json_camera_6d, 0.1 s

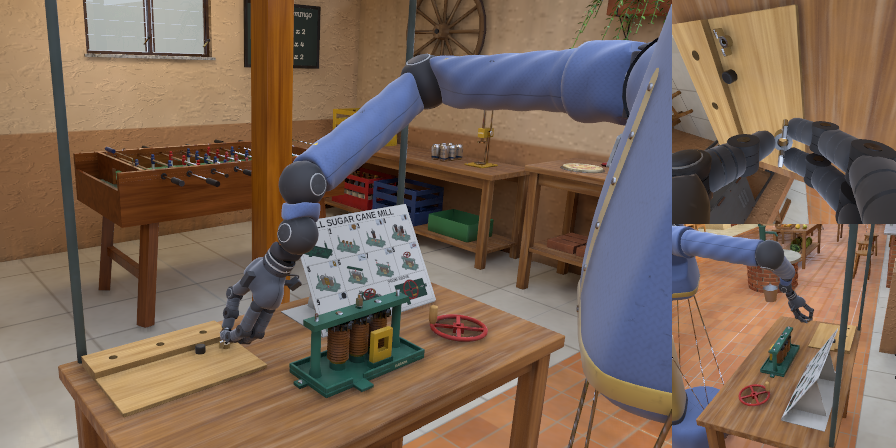R -213 216 1229, -54 75 39, 41 64 -65, 8, tips 0 -20 176, 15 11 178, -15 9 178. Base. Camera 685, 3 -96 -27
{"arm": {"position": [-0.213, 0.216, 1.229], "rotation": [0.737, 0.189, 0.649, 0.411, 0.637, -0.652], "gripper": 0.008, "thumb": [0.000, -0.020, 0.176], "index": [0.015, 0.011, 0.178], "middle": [-0.015, 0.009, 0.178]}, "base": [0.000, 0.000, 0.000]}

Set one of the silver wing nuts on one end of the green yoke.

{"arm": {"position": [-0.161, 0.195, 1.240], "rotation": [0.712, 0.053, 0.700, 0.545, 0.586, -0.599], "gripper": 0.000, "thumb": [0.000, -0.015, 0.174], "index": [0.015, 0.009, 0.177], "middle": [-0.015, 0.006, 0.177]}, "base": [0.000, 0.000, 0.000]}
